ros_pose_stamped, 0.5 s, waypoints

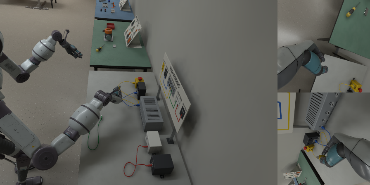R 814 -131 975, 48 87 -7, 45 -32 -83, 1, tips 23 42 153, 24 71 155, 9 56 78. L 668 432 967, 67 -64 -37, 0 -50 86, 10, tips 22 -36 153, 23 -80 155, 9 -54 93. Base. Camera 362 -1087 1885, 42 63 -65, 88 -45 14
right_pose: {position: {x: 0.8137, y: -0.1312, z: 0.9749}, orientation: {x: -0.732, y: -0.026, z: -0.352, w: 0.582}}
right_gripper: {position: 0.0007}
right_thumb: {thumb_x: 0.0228, thumb_y: 0.0421, thumb_z: 0.1528}
right_index: {index_x: 0.0243, index_y: 0.0706, index_z: 0.1548}
right_middle: {middle_x: 0.0088, middle_y: 0.0559, middle_z: 0.0784}
left_pose: {position: {x: 0.6684, y: 0.4321, z: 0.9673}, orientation: {x: 0.808, y: 0.180, z: 0.314, w: 0.465}}
left_gripper: {position: 0.0104}
left_thumb: {thumb_x: 0.0217, thumb_y: -0.0362, thumb_z: 0.1535}
left_index: {index_x: 0.0231, index_y: -0.0797, index_z: 0.1550}
left_middle: {middle_x: 0.0089, middle_y: -0.0544, middle_z: 0.0927}
base: {forward: 0.0000, left: 0.0000, turn_left: 0.000}

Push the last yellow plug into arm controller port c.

right_pose: {position: {x: 0.8264, y: -0.2163, z: 0.9449}, orientation: {x: -0.703, y: 0.166, z: -0.345, w: 0.599}}
right_gripper: {position: 0.0008}
right_thumb: {thumb_x: 0.0249, thumb_y: 0.0609, thumb_z: 0.1460}
right_index: {index_x: 0.0273, index_y: 0.0516, index_z: 0.1477}
right_middle: {middle_x: 0.0088, middle_y: 0.0559, middle_z: 0.0783}
left_pose: {position: {x: 0.6685, y: 0.4322, z: 0.9666}, orientation: {x: 0.808, y: 0.180, z: 0.314, w: 0.464}}
left_gripper: {position: 0.0115}
left_thumb: {thumb_x: 0.0214, thumb_y: -0.0364, thumb_z: 0.1533}
left_index: {index_x: 0.0228, index_y: -0.0798, index_z: 0.1548}
left_middle: {middle_x: 0.0088, middle_y: -0.0544, middle_z: 0.0923}
base: {forward: -0.0001, left: -0.0004, turn_left: -0.001}
